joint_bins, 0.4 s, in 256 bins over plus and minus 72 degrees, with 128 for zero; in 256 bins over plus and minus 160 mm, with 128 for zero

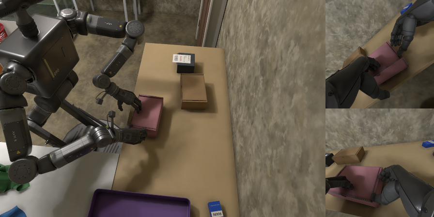R joints 36 47 -53 108 54 -38 62, 463 -85 85, -7 71 -70, 100 5 -4, 49, tips 19 15 125, 21 79 125, 4 79 125, -13 80 122, -27 82 109. L joints 85 15 -112 120 34 -93 120, 383 11 81, 10 1 -99, -99 -12 -10, 79, tips 15 0 124, 21 -94 125, 3 -94 124, -12 -94 121, -27 -94 108. Torso joints 321. Base. Camera 743 -601 1053, -16 56 -81, 96 29 1

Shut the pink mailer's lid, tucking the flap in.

132 130 128 130 132 126 125 164 125 121 127 128 134 128 128 133 128 128 133 128 127 133 128 132 130 129 131 131 128 127 181 128 122 128 128 134 128 128 133 128 128 134 128 128 135 130 128 128 128 128
